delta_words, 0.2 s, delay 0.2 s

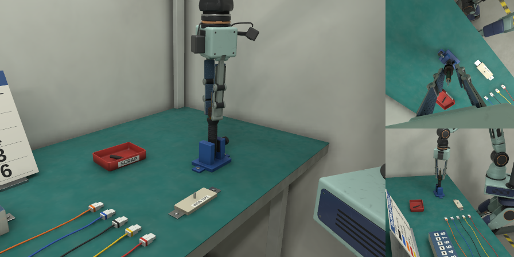R 50 218 745, 0 100 1, 34 1 -94, 33. Camera 361, 0 34 94, 100 -1 0

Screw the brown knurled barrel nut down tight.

R right 0 ccw 51 open 1
